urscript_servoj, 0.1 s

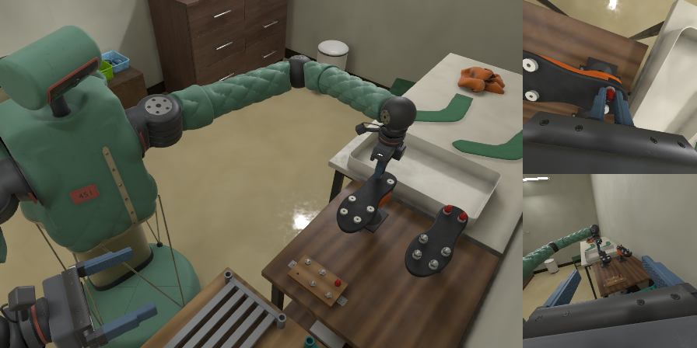R joints 52 35 -17 127 -80 60 -11, 621 -82 406, 17 98 -7, 98 -17 9, 110. L joints 78 87 -63 106 -87 104 -149, 612 659 171, 0 0 -100, -20 98 0, 15. Torso joints 490. Camera 969 -133 928, -54 48 -70, 66 75 1
servoj([0.9118, 0.6052, -0.2894, 2.2105, -1.4030, 1.0538, -0.1971]) # right
rq_move(0) # right
servoj([1.3578, 1.5170, -1.1075, 1.8498, -1.5189, 1.8091, -2.6090]) # left
rq_move(221) # left
set_torso([0.490])

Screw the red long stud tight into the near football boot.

servoj([1.3545, 1.5158, -1.1039, 1.8479, -1.5185, 1.8105, -2.4963]) # left
rq_move(186) # left
